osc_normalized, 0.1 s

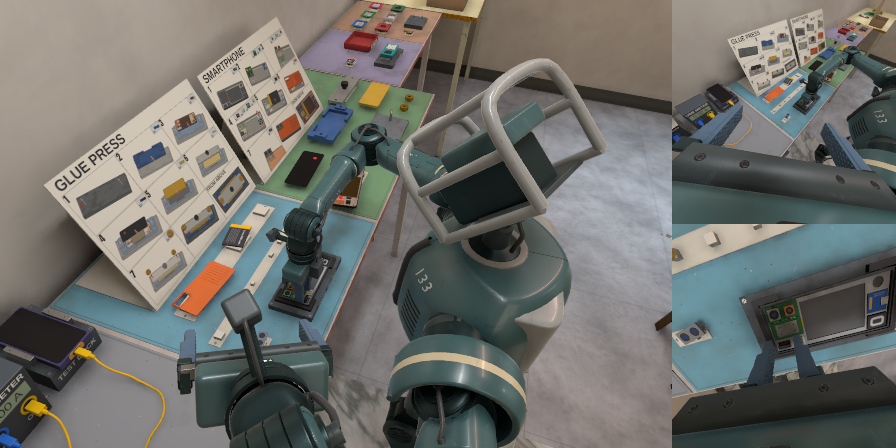R 381 -113 49, 0 0 -100, -12 -99 0, 27. L 293 314 492, 47 -72 -50, -87 -48 -12, 110. Base. Camera 138 585 932, 18 -72 -67, -96 -27 4

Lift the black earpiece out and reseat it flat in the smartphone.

[-0.001, -0.003, 0.001, 0.000, 0.000, 0.000, 0.51, 0.000, 0.000, 0.000, 0.000, 0.000, 0.000, -1.00, 0.000, 0.000, 0.000]
